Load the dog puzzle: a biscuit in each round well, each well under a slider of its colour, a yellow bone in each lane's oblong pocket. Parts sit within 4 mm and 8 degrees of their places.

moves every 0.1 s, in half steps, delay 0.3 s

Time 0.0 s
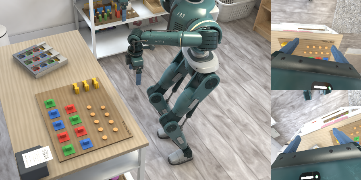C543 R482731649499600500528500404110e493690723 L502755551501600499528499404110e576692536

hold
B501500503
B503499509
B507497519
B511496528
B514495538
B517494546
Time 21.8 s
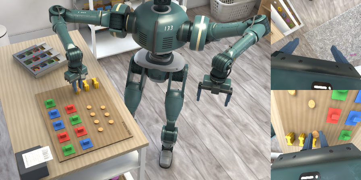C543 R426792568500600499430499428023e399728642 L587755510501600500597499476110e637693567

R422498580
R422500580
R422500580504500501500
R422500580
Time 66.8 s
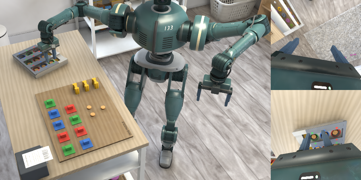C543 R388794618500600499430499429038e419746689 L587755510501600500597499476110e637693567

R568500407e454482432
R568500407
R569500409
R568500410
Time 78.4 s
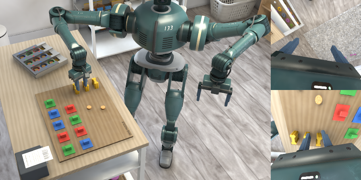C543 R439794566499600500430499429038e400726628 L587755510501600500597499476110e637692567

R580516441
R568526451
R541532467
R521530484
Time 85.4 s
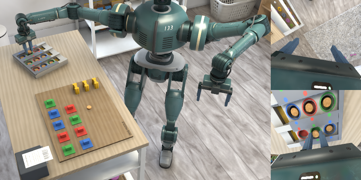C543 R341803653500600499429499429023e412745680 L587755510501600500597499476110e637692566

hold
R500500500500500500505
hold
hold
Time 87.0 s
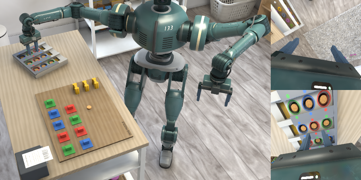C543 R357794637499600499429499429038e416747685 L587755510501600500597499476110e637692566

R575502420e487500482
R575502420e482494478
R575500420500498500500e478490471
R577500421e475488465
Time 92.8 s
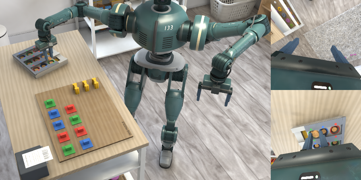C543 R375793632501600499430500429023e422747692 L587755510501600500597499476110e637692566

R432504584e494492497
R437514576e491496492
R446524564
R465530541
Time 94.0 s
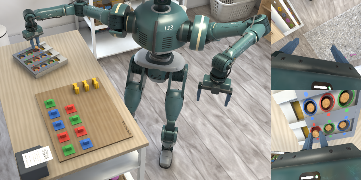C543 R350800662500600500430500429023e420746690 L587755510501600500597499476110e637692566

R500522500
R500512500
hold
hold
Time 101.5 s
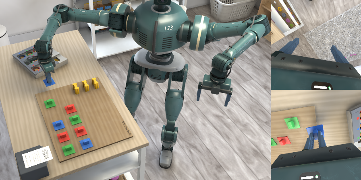C543 R388791584498600500446499584015e401736658 L587755510501600500597499476110e637692566

R470500606503494500500
R470498606503494500500
R469500603504494501500e542506564
R469500603503494503500e542490561
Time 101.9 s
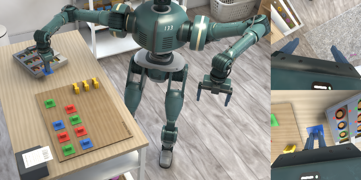C543 R381791606498600502442497582015e409746675 L587755510501600500597499476110e637692567

R469498603501494501500e541486555
R469496603501494501500
R469498603503492500500
R469500603503492500500e539502537
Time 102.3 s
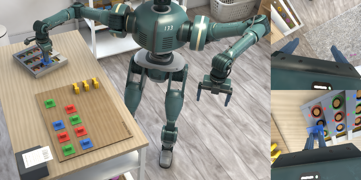C543 R374791628497600503439496579015e419746688 L587755510501600500597499476110e637692567

R469500603501494501500e538504533
R471500604503494503500e533498529
R471504601504494501500e526496522
R473514593501494501500e520498516
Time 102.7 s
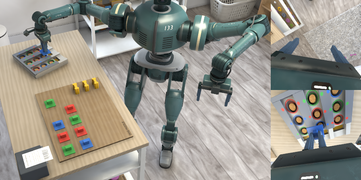C543 R368791650496600504435495576015e427745697 L587755510501600500597499476110e637692566

R477522580501494501500e520504513
R485528554501494501500
R492528526501494501500
R497518509
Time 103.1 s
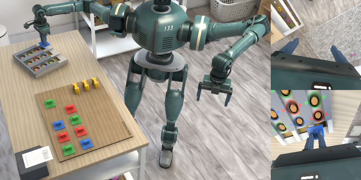C543 R362794670495600505431493572015e432745701 L587755510501600500597499476110e637692567

hold
hold
hold
hold
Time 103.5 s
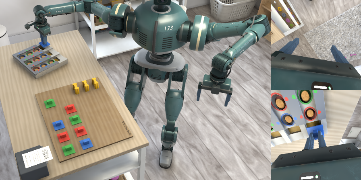C543 R361798673494600505430492571015e433746701 L587755510501600500597499476110e637692567

hold
R500500497
hold
R499500499
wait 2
R500508500
R500516500497498500500
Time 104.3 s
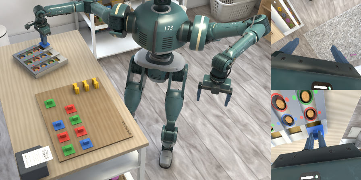C543 R360798673494600505430492571015e433746701 L587755510501600500597499476110e637692567

R503518500
R506514497
R501512496494500495500
R494508495488500492500
R487506491490500493500
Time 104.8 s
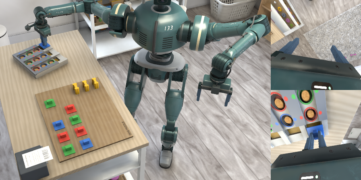C543 R361801673494600504429493570015e433747701 L587755510501600500597499476110e637692567

R481502485
R471502473501500499500
R461502463e455500463
R447500448e443498450
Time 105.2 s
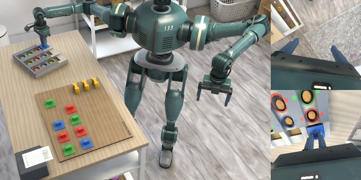C543 R359802671499600498429501570015e430748698 L587755510501600500597499476110e637692567

R437500438500500500500e436492437
R433502431e434486427
R434502433e441486423
R441502440
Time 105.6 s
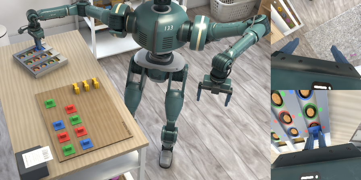C543 R350802662500600499429501570015e418746688 L587755510501600500597499476110e637692567

R449504449
R465504464
R477502478
R488502492
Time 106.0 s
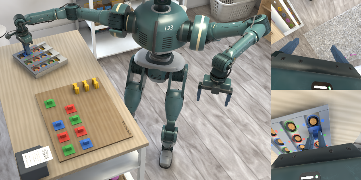C543 R337802648500600499429501570015e407742671 L587755510501600500597499476110e637692566

hold
hold
R500502500500500500510
R500502500500500500507
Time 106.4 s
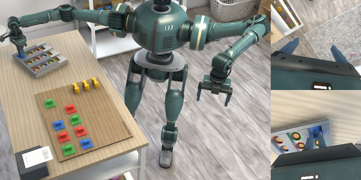C543 R333802644500600499429501570015e405740667 L587755510501600500597499476110e637692566

hold
hold
R500496500
R501478499
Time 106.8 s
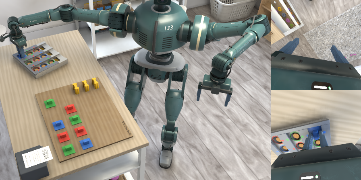C543 R332802644500600499429501570022e405741667 L587755510501600500597499476110e637692566

R505460491
R526464461500504500500
R546478428500506500508
R558490409500508500500e509514514
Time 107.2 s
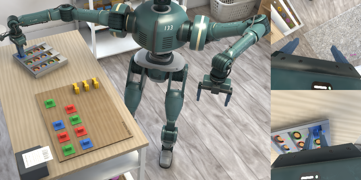C543 R334796643500600499429501571022e405740668 L587755510501600500597499476110e637692566

R562498405501510499500
R562500405501510499500
R562502405500508500500
R562500402499508499500
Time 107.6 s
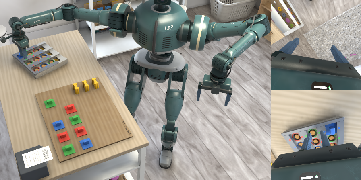C543 R344794626499600499433500574030e406742670 L587755510501600500597499476110e637692566

R562502405499508499500
R560502403499508499500
R562500405500508500500
R562500405500508500500
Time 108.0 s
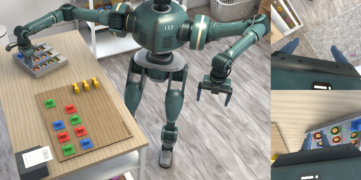C543 R358794606499600499438500578030e404739666 L587755510501600500597499476110e637692566

R562500405499508499500
R560500403499510499500
R562500405500510500500
R562500405500508500500
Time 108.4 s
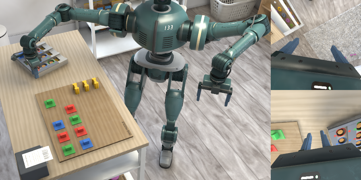C543 R371794586500600500443500582030e401734656 L587755510501600500597499476110e637692566

R561502406500508500500
R557504413499508499500
R550506423499508499500e505480428
R536508444500508500500e507480443
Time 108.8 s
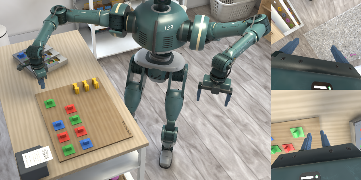C543 R385795565500600500449500586030e399729639 L587755510501600500597499476110e637692566

R521508462500508500500e506490462
R509506484
hold
R500500500
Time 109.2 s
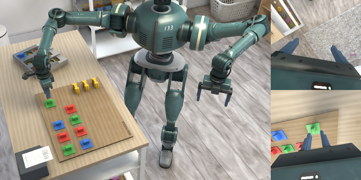C543 R394796552500600500454500589030e400726626 L587755510501600500597499476110e637692567

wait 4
R500500503
hold
hold
hold
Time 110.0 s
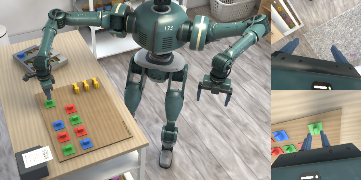C543 R394796552500600500454500589030e400726626 L587755510501600500597499476110e637692567

R501516499499502501500
R503534500497504500500
R501544501
R500542500500502500480
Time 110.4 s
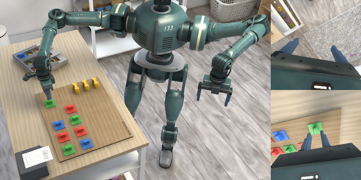C543 R394797553500600500455500589030e400726626 L587755510501600500597499476110e637692567

R500528500
R500512500
hold
hold
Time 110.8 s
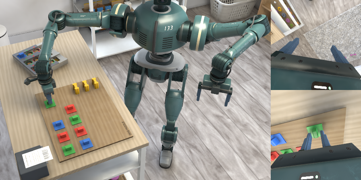C543 R394805553500600499456501590025e400728625 L587755510501600500597499476110e637693567

hold
R500500500500500500494
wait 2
R499478501
R497456506
R491438530500496500500
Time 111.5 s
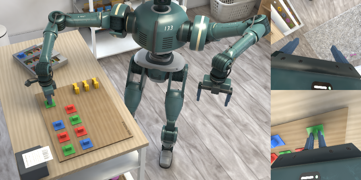C543 R394806553500600499456500590015e400728625 L587755510501600500597499476110e637693567

R485436560501492501500
R479452584501492501500
R474476599503494500500
R472492606503494500500
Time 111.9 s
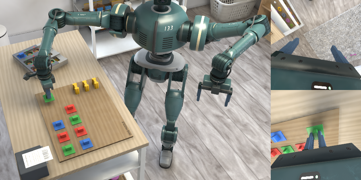C543 R391793561499600499453500588015e399728634 L587755510501600500597499476110e637693567

R472498606503492500500
R471500607503492500500
R472500608504492501500e531548590
R472500608504492501500
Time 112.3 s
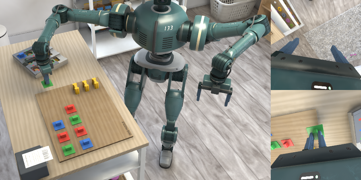C543 R386791581499600500449499586015e401735655 L587755510501600500597499476110e637693567

R472500606503492500500
R471500607503494500500
R472500608503494503500
R472500608503492503500
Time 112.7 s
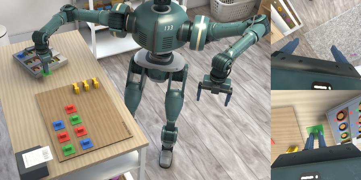C543 R380791604498600501444498583015e408744673 L587755510501600500597499476110e637692567

R472498606503492500500
R471498607503494500500e541484552
R471498607503494503500e541478550
R471498607503492503500e541486544
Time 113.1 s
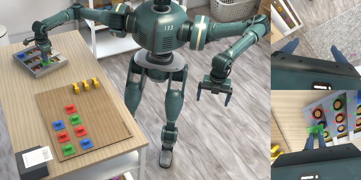C543 R374791626497600502440496580015e418747687 L587755510501600500597499476110e637692567

R472498606501492501500e538496536
R471500607503492500500e535498530
R474504604503492500500e528496523
R476514596503492503500e526502519
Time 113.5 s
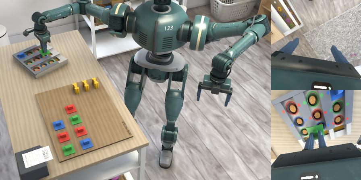C543 R367791649496600503436495576015e426744696 L587755510501600500597499476110e637693567

R479522581503494503500
R485528554501494501500
R492528529503492500500
R498518511
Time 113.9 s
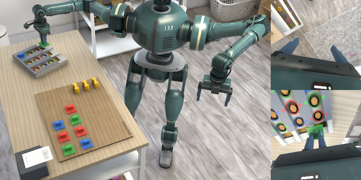C543 R362794670495600505432493573015e432744701 L587755510501600500597499476110e637692566

hold
hold
hold
hold
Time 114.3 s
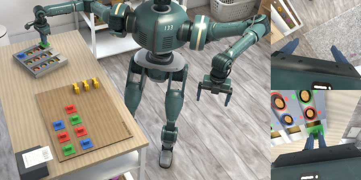C543 R360798673495600506429492570015e432745701 L587755510501600500597499476110e637692566

R501508499499500501500
R503516497496500502500
R504518496
R504516496499500499500
R501512496494500495500
R496508496488500492500
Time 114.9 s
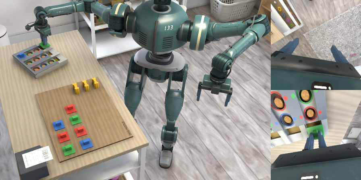C543 R361801673494600504429493570015e433746701 L587755510501600500597499476110e637692566

R488506489490500493500
R482504484e480510484
R472502474
R463502466501500499500
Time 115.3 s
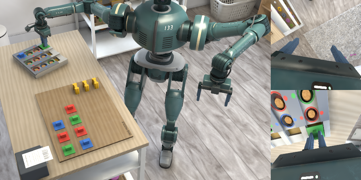C543 R360803672499600498429500571015e431747700 L587755510501600500597499476110e637692566

R450502454
R443502444
R447502445
R455502455e459498450
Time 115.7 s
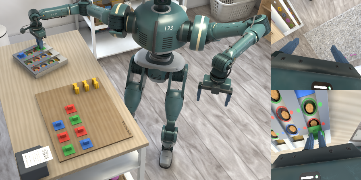C543 R353802665500600499429501571015e423746693 L587755510501600500597499476110e637692567

R466502469
R478502480
R490502490
hold
